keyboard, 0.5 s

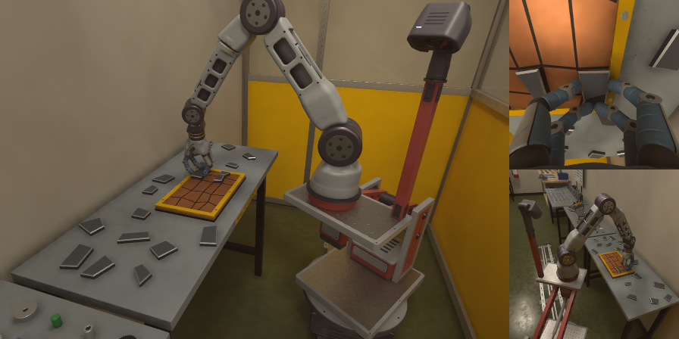R -202 507 1052, -1 98 20, -97 -6 24, 36, tips 18 -25 147, 18 27 146, -18 7 141, -18 -9 141. Base. Camera 546, 1 43 90, 100 -2 0

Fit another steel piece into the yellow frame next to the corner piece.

> z4 thumb 0 -15 4 index 0 22 6 middle 0 1 0 ring 0 -2 0
